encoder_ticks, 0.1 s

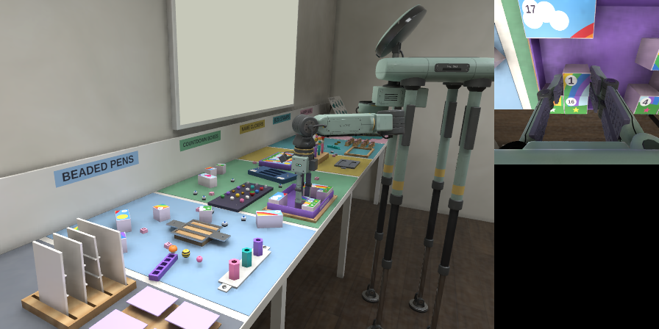R joints -100 100 94 70 80 90 45, 493 567 55, 0 0 -100, -25 -97 0, 38. Torso joints 619. Base. Camera 414 1675 460, 23 -94 -26, -97 -24 1
913,3182,3114,2843,2955,3072,2559,38,619,0,0,2048

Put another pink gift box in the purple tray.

912,3179,3116,2844,2957,3069,2559,36,619,0,0,2048
